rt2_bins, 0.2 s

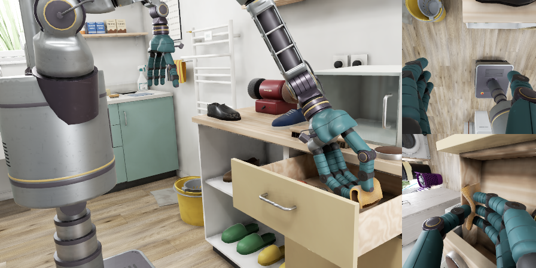R 669 -710 142, 0 -64 -77, -1 77 -64, 5, tips 0 -9 231, 37 23 234, 0 25 235, -37 21 234. L 598 372 401, 0 0 -100, 0 -100 0, 202, tips 0 120 232, 37 -117 234, 0 -117 234, -37 -117 234. Camera -160 -1267 523, 49 84 -22, 86 -51 -7

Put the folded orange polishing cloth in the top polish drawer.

0 129 125 114 121 127 130 255 128 128 128 128 128 128 128 128 128 128 128 128 128 128 128 128 128 128 0 128 128 128 128 128 128 128 128 128 128 128 128
